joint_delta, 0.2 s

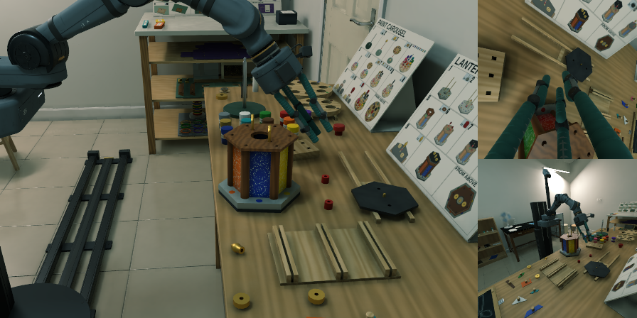R joints 8 4 51 65 -16 31 98, 845 -174 949, 57 -19 -80, 74 -31 60, 31. Torso joints 731. Base. Camera 561 -1157 1360, 9 90 -43, 99 -10 0

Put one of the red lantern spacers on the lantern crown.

R383598594399288544746500
